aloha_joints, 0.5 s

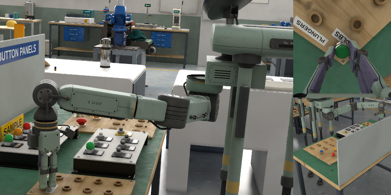R joints -80 98 85 64 85 97 155, 655 473 32, 0 0 -100, -64 77 0, 31. Torso joints 620. Base. Camera 253 1642 532, 11 -97 -20, -99 -12 6
[-1.404, 1.707, 1.490, 1.126, 1.477, 1.700, 2.709, 0.26, 0.620, 0.000, 0.000, 0.000]

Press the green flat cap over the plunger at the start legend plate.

[-1.471, 1.748, 1.445, 1.258, 1.435, 1.741, 2.711, 0.00, 0.620, 0.000, 0.000, 0.000]
